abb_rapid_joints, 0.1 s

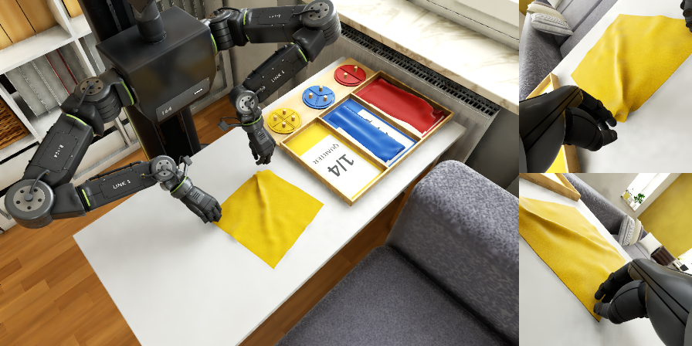R joints 82 64 -109 143 18 -64 83, 412 -147 14, 18 6 -98, 94 28 19, 2, tips 13 32 104, 20 47 105, 5 47 106, -8 34 56, -18 33 50. L joints 108 32 -116 136 63 -74 108, 372 64 44, -20 0 -98, -98 3 20, 2, tips 13 -32 104, 20 -47 106, 5 -47 105, -8 -34 56, -18 -33 50. Torso joints 512. Base. Camera 904 -367 926, -45 37 -81, 68 73 -5
T_ROB_R: MoveAbsJ [82.5,63.7,-108.7,143.1,18.2,-63.7,83.1], vmax, fine, tool0;
T_ROB_R: g_MoveTo 2.5;
T_ROB_R: Set_thumb [12.7,31.9,104.2];
T_ROB_R: Set_index [19.8,46.9,105.3];
T_ROB_R: Set_middle [5.3,47.1,105.6];
T_ROB_R: Set_ring [-8.1,33.8,55.5];
T_ROB_R: Set_little [-18.2,33.2,50.4];
T_ROB_L: MoveAbsJ [108.2,31.7,-115.6,136.4,63.3,-74.1,108.2], vmax, fine, tool0;
T_ROB_L: g_MoveTo 2.5;
T_ROB_L: Set_thumb [12.5,-31.8,104.2];
T_ROB_L: Set_index [20.1,-46.6,105.5];
T_ROB_L: Set_middle [5.1,-47.2,105.1];
T_ROB_L: Set_ring [-8.2,-33.8,55.6];
T_ROB_L: Set_little [-18.2,-33.3,50.0];
Set_torso [511.8];
Set_base [0.0,0.0,0.0];

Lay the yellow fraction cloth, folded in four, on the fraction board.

T_ROB_R: MoveAbsJ [82.1,63.7,-108.9,142.8,17.6,-63.5,83.2], vmax, fine, tool0;
T_ROB_R: g_MoveTo 7.8;
T_ROB_R: Set_thumb [10.8,26.2,105.2];
T_ROB_R: Set_index [19.9,46.8,105.3];
T_ROB_R: Set_middle [5.3,47.2,105.8];
T_ROB_R: Set_ring [-8.1,33.8,55.2];
T_ROB_R: Set_little [-18.1,33.2,50.5];
T_ROB_L: MoveAbsJ [109.5,37.2,-117.2,137.6,61.6,-68.1,95.1], vmax, fine, tool0;
T_ROB_L: g_MoveTo 2.7;
T_ROB_L: Set_thumb [12.5,-31.1,105.1];
T_ROB_L: Set_index [20.1,-46.5,105.5];
T_ROB_L: Set_middle [5.1,-47.3,105.2];
T_ROB_L: Set_ring [-8.2,-33.9,55.2];
T_ROB_L: Set_little [-18.1,-33.3,50.1];
Set_base [0.1,0.1,0.0];
